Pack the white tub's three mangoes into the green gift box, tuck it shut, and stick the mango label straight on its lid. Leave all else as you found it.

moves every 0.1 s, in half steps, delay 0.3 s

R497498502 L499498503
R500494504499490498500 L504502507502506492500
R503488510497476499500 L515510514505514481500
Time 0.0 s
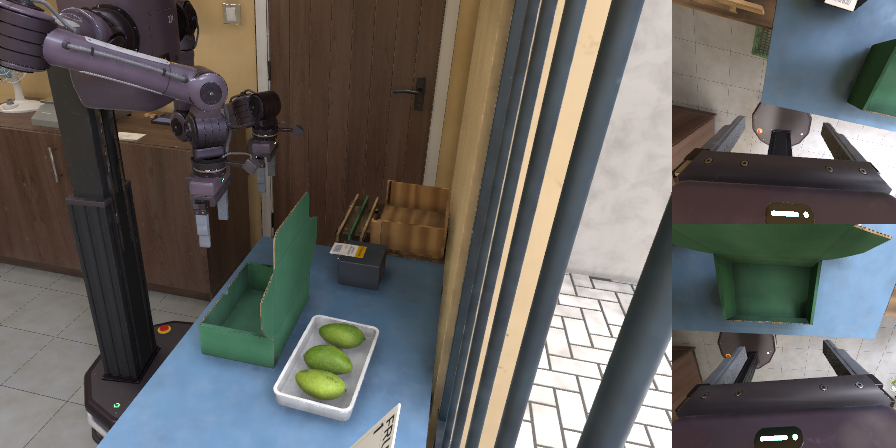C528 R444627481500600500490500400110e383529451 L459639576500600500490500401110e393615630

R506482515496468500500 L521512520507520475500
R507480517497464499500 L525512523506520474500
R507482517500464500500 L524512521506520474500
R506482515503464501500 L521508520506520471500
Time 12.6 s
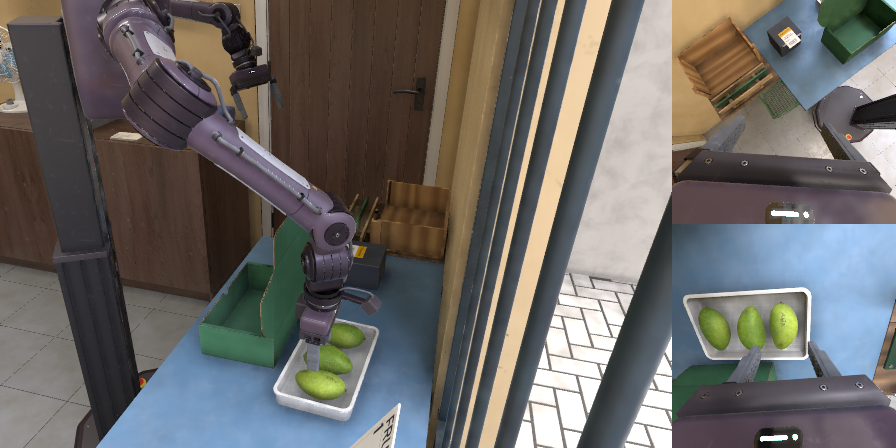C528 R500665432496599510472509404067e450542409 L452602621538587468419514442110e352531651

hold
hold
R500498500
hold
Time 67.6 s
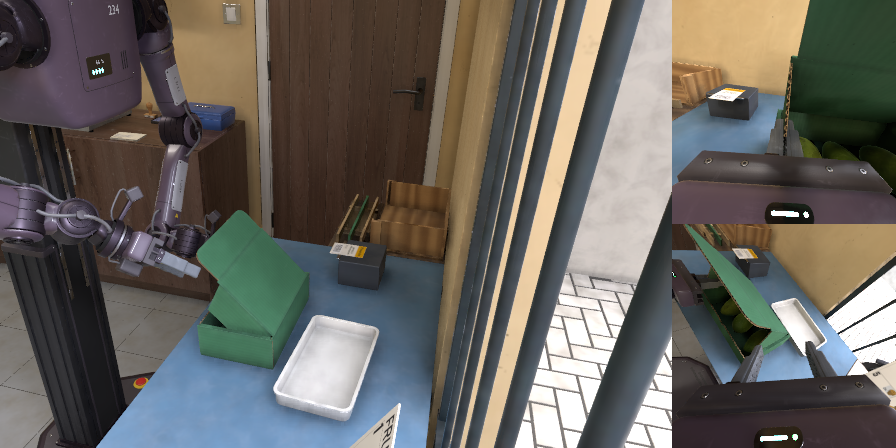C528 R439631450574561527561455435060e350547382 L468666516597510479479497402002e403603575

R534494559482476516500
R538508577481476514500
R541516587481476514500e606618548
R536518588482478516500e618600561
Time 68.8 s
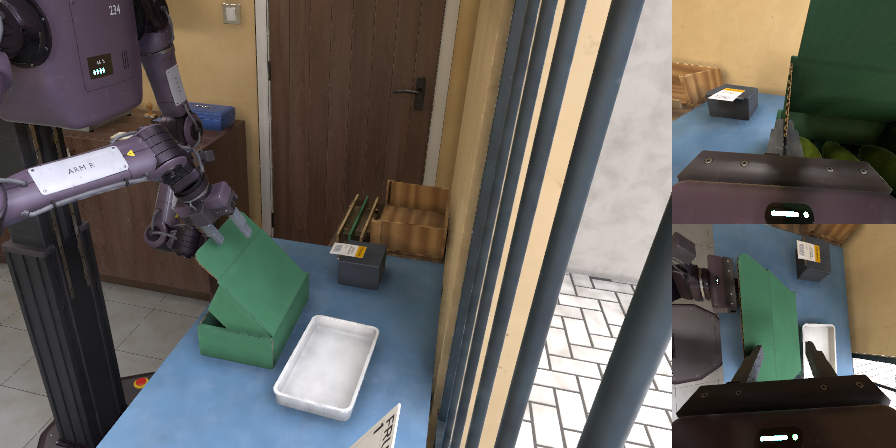C528 R454631482544585527589461479060e383576397 L468666516597510479479497402002e403603575

R482538503
R488540501
R493538500
R497538500
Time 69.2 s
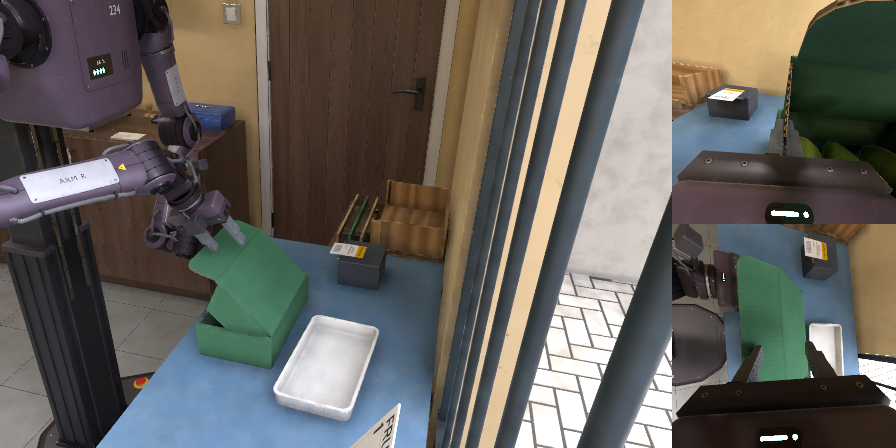C528 R450636484545585528589460479059e379577397 L467667516597509478479497402002e402603575

R504538499
R510536497
R515534496
R520530493
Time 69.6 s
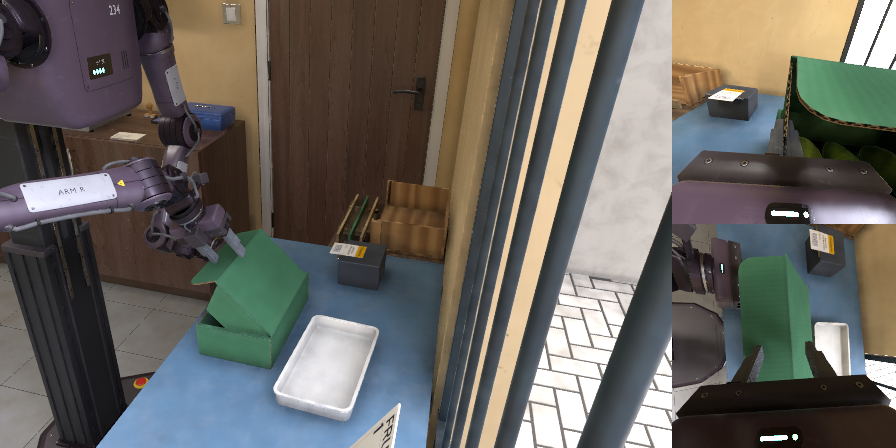C528 R450644484544585528589460479060e377578397 L467666516597509479479497402002e402603575

R526522491
R530516490
R522510493
hold
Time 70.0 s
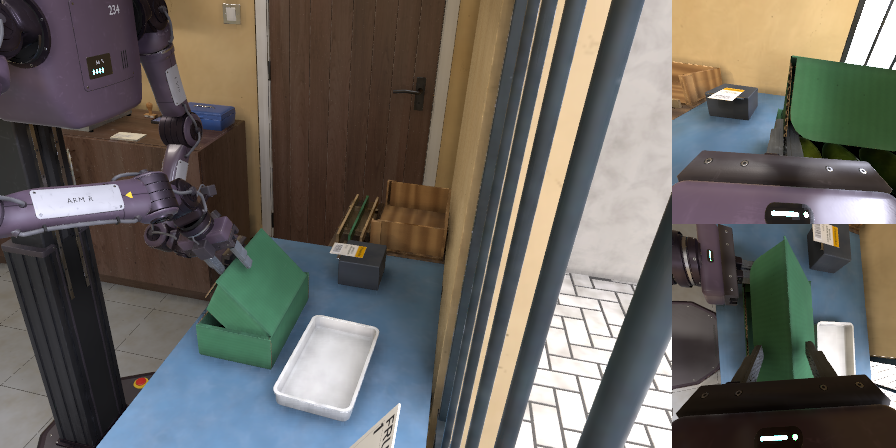C528 R454650483543586528590461479060e379580399 L467666516597510479479496402002e403603576

hold
hold
L497500500500502500516
hold
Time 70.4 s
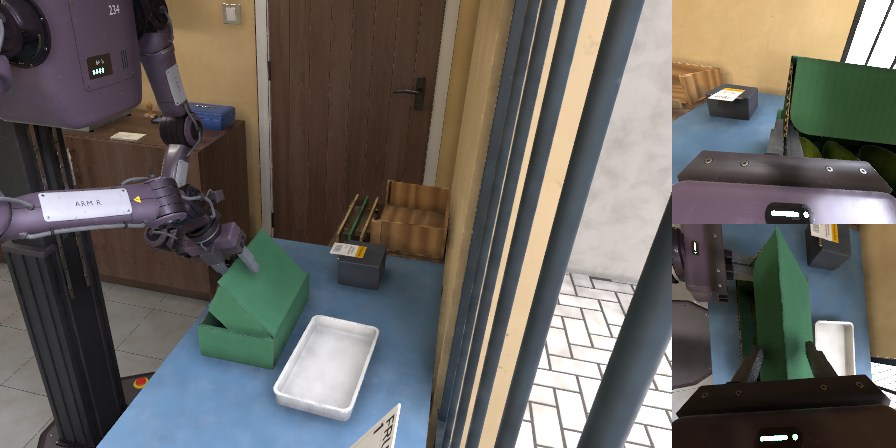C528 R457652482543586528590462479060e380581400 L468666516597511479479497402002e403602576

hold
hold
L498500501
hold
hold
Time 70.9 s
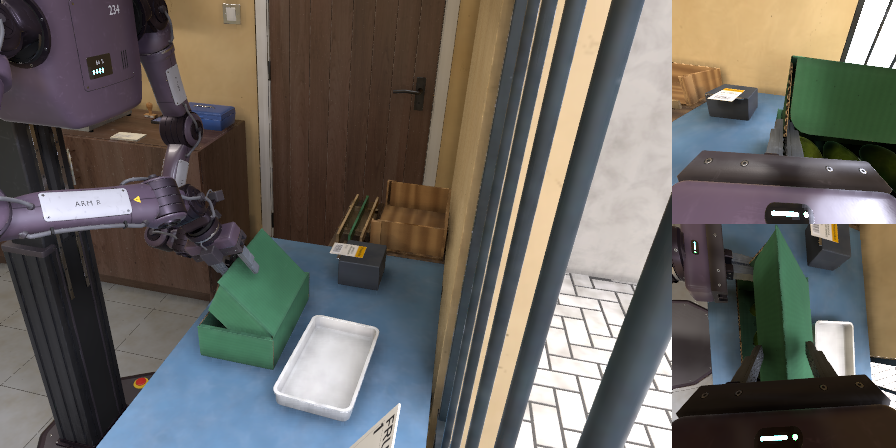C528 R457652482543586528590462479060e380581400 L468666516597511478479497402009e403602576

hold
hold
hold
L501500502
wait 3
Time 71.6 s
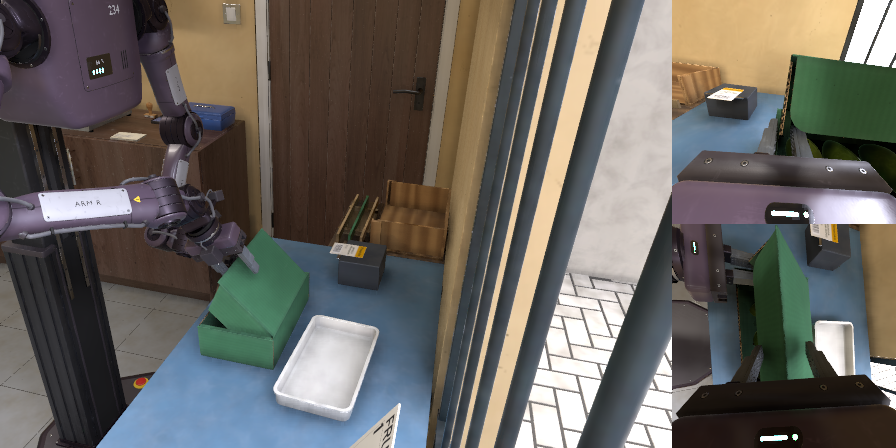C528 R457652482543586528590461479060e380581400 L467666516597511478478497402018e403602576

L464496509e465502514
L429492518500500500510e433502528
L416488525502500499500e426498531
R497500500 L426486528505502496500e434494532
